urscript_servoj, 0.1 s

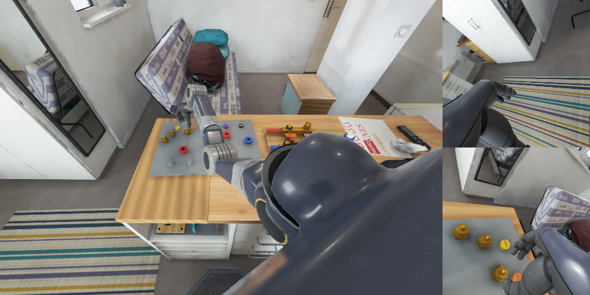R joints 18 59 13 39 5 -64 -28, 697 -400 991, 0 0 -100, 100 -1 0, 41, tips 15 19 124, 24 75 125, 6 75 125, -10 40 66, -22 39 59. L joints 89 54 -77 120 50 -82 18, 422 330 1065, 0 0 -100, -100 0 0, 96, tips 15 12 123, 21 -106 124, 4 -106 125, -13 -107 122, -28 -104 102. Torso joints 690. Base. Head -45 48. Camera 90 -55 1550, 47 -47 -74, -71 -71 0
servoj([0.3090, 1.0364, 0.2284, 0.6795, 0.0918, -1.1218, -0.4960]) # right
rq_move(146) # right
set_thumb([0.015, 0.019, 0.124]) # right
set_index([0.024, 0.075, 0.125]) # right
set_middle([0.006, 0.075, 0.125]) # right
set_ring([-0.010, 0.040, 0.066]) # right
set_little([-0.022, 0.039, 0.059]) # right
servoj([1.5600, 0.9384, -1.3472, 2.0943, 0.8734, -1.4230, 0.3074]) # left
rq_move(0) # left
set_thumb([0.015, 0.012, 0.123]) # left
set_index([0.021, -0.106, 0.124]) # left
set_middle([0.004, -0.106, 0.125]) # left
set_ring([-0.013, -0.107, 0.122]) # left
set_little([-0.028, -0.104, 0.102]) # left
set_torso([0.690])
set_base([0.000, 0.000, 0.0000])
set_head([-0.7839, 0.8369])

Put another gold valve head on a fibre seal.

servoj([0.3102, 1.0298, 0.2294, 0.6674, 0.0950, -1.1033, -0.5018]) # right
rq_move(144) # right
set_thumb([0.015, 0.018, 0.124]) # right
set_ring([-0.010, 0.040, 0.065]) # right
set_little([-0.021, 0.040, 0.059]) # right
set_base([0.000, 0.000, 0.0002])
